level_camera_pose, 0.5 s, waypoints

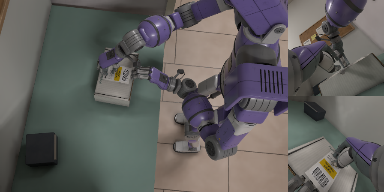R -74 1264 568, 1 100 -4, -98 0 -18, 14, tips 16 32 125, 21 62 126, 4 60 125, -13 61 122. L 38 1245 551, -90 41 15, 40 91 -9, 17, tips 15 -31 124, 21 -63 125, 4 -62 125, -12 -63 121. Base. Camera 1354, 5 94 34, 100 -6 0
R481816392501600496402500482014t500500500i500500500m500500500r500500500 L510811388410541515540591491017t500500500i500500500m500500500r500500500 B500500500

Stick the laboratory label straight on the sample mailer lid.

R488813391501600496402500482033t499491500i500509500m500512501r500509500 L504805358422561513560579489017i500500501
